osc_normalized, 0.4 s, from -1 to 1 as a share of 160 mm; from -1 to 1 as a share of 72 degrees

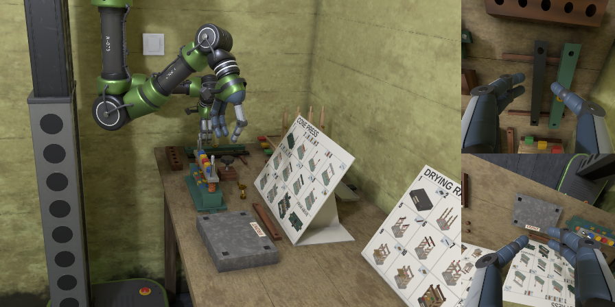R 338 -404 333, 0 0 -100, -43 90 0, 29, tips 0 -24 146, 12 23 146, -12 23 146. L 411 246 96, -1 -1 -100, -1 100 -1, 41, tips 0 30 145, 12 -29 147, -12 -29 147. Base. Camera 55 -1466 700, 25 90 -36, 97 -25 5

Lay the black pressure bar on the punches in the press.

[0.000, 0.000, 0.000, 0.000, 0.000, 0.000, 0.53, 0.000, 0.000, 0.000, 0.000, 0.000, 0.000, 0.000, 0.000, 0.000, -0.004, -0.003, -0.045, 0.000, 0.000, 0.000, 0.35, 0.000, 0.000, 0.000, 0.000, 0.000, 0.000, 0.000, 0.000, 0.000, 0.000, 0.000, 0.000]
